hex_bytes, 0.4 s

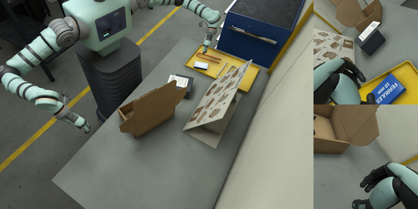R -325 791 428, 0 100 0, 91 0 -41, 25, tips 12 20 105, 18 58 105, 3 59 105. L 311 844 1022, -3 100 0, 27 1 96, 15, tips 14 -20 91, 14 -59 91, 5 -36 62. Base. Camera 1773, 0 81 58, 100 -1 0

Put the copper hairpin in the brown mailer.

8048017FE800800800AEA800800800800800800800800800620C128F37FC7B99FECF6800800800800800800800800800800800800
